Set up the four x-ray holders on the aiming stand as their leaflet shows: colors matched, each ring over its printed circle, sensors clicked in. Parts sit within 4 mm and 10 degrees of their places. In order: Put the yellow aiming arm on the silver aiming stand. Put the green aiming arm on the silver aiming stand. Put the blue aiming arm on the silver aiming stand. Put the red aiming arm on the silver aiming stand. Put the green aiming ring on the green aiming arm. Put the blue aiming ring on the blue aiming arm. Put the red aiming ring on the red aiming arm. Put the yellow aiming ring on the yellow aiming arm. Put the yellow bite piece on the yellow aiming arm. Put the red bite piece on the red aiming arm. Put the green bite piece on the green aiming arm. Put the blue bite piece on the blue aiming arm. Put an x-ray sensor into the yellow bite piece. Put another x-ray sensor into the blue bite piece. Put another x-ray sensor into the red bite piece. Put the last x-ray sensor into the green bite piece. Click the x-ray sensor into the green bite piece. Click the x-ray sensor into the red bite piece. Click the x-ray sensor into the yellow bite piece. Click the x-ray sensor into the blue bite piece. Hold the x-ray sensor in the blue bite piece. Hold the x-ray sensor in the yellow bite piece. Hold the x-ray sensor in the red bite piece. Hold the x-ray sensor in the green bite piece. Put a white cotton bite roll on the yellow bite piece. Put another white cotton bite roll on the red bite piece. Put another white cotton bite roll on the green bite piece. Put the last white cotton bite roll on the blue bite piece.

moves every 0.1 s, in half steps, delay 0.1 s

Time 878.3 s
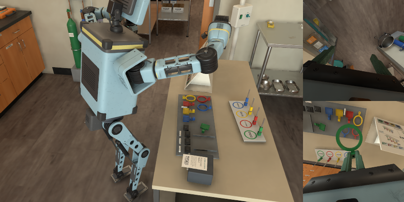C537 R586666578500600500471500596013e560633508 L450686695494597523438478576110e377641694

B490487567
B491488560
B493490550
B494492539
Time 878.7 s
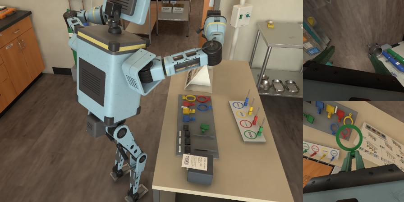C537 R581666598500600500455500589013e569633526 L426686688490597522426478563110e352641672

B496494527
B498497515
hold
hold
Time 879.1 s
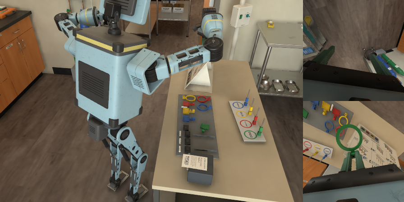C537 R577666609500600500445500584013e572633535 L412686681488597521419478555110e343641660

hold
hold
hold
R507500487500502500500
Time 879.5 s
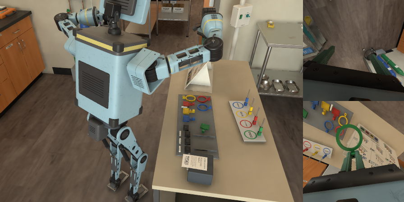C537 R577666609500600500445500584013e572633535 L412686682488597520419478555110e343641661

R516502474500504500500
R530508450500508500500
R543518429500510500500
R552524412500512500500
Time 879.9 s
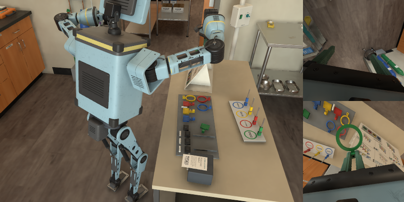C537 R580667604500600500448500585013e573634529 L412686682488597520419478555110e343641661

R555526407500514500500
R557528405500516500500e501518414
R558532404499516501500
R557532405499514501500
